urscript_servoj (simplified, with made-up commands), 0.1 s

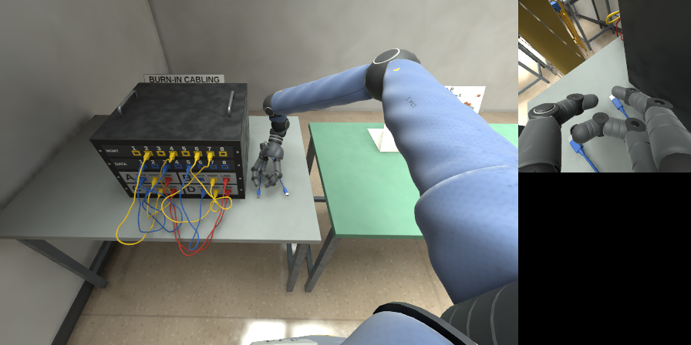R joints 90 28 -125 70 -73 61 97, 721 -184 865, -64 44 -62, 74 58 -34, 0, tips 0 -22 169, 15 21 178, -15 -25 119. Torso joints 755. Base. Head -14 46. Camera 137 -26 1571, 67 -16 -73, -24 -97 0
servoj([1.5776, 0.4824, -2.1735, 1.2286, -1.2672, 1.0637, 1.6879])
rq_move(255)
set_thumb([0.000, -0.022, 0.169])
set_index([0.015, 0.021, 0.178])
set_middle([-0.015, -0.025, 0.119])
set_torso([0.755])
set_base([0.000, 0.000, 0.0000])
set_head([-0.2395, 0.8063])

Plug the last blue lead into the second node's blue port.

servoj([1.5507, 0.4717, -2.1611, 1.2089, -1.2519, 1.0473, 1.6930])
set_base([0.000, 0.000, -0.0002])
set_head([-0.2379, 0.8057])
